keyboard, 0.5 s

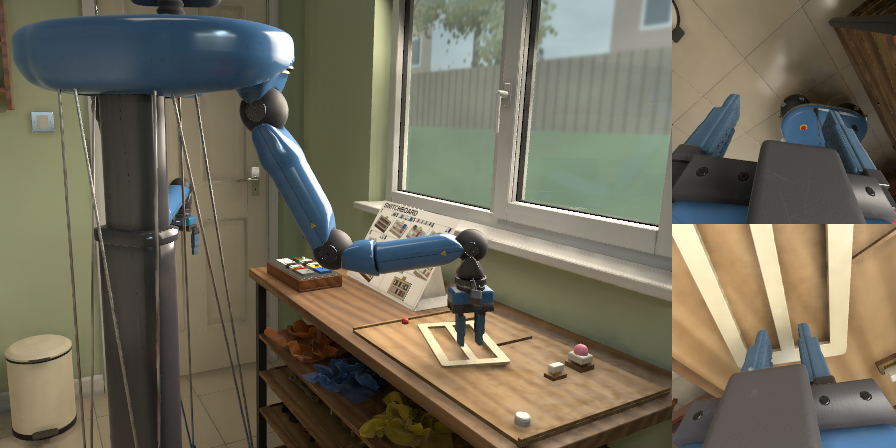R 321 494 1212, 5 100 1, 100 -5 7, 32. L -544 471 1946, 0 100 0, 94 0 -34, 94. Base. Camera 548, 0 18 98, 100 -2 0

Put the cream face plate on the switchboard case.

R> a1 f24 s1
